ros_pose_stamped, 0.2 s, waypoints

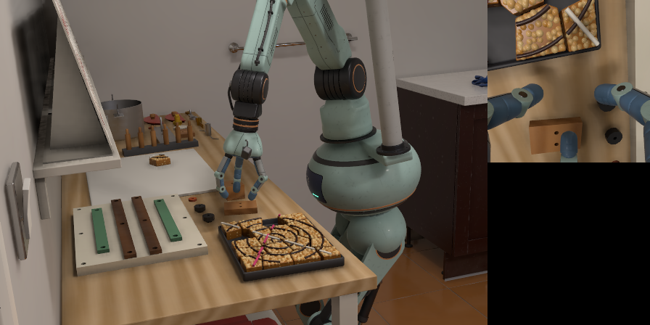R 345 314 936, 17 2 -98, 79 -59 13, 55, tips 0 -36 147, 31 18 147, -31 18 147. Base. Camera 566 1704 1418, -16 -95 -28, -98 19 -6
pose: {position: {x: 0.3452, y: 0.3142, z: 0.9363}, orientation: {x: 0.889, y: 0.450, z: 0.082, w: 0.031}}
gripper: {position: 0.0552}
thumb: {thumb_x: 0.0000, thumb_y: -0.0355, thumb_z: 0.1471}
index: {index_x: 0.0306, index_y: 0.0180, index_z: 0.1469}
middle: {middle_x: -0.0309, middle_y: 0.0181, middle_z: 0.1470}
base: {forward: 0.0000, left: 0.0000, turn_left: 0.000}

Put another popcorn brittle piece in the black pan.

pose: {position: {x: 0.4079, y: 0.2097, z: 0.9407}, orientation: {x: 0.927, y: 0.358, z: 0.107, w: 0.033}}
gripper: {position: 0.0557}
thumb: {thumb_x: 0.0000, thumb_y: -0.0354, thumb_z: 0.1471}
index: {index_x: 0.0311, index_y: 0.0178, index_z: 0.1468}
middle: {middle_x: -0.0310, middle_y: 0.0187, middle_z: 0.1469}
base: {forward: -0.0003, left: -0.0004, turn_left: 0.000}
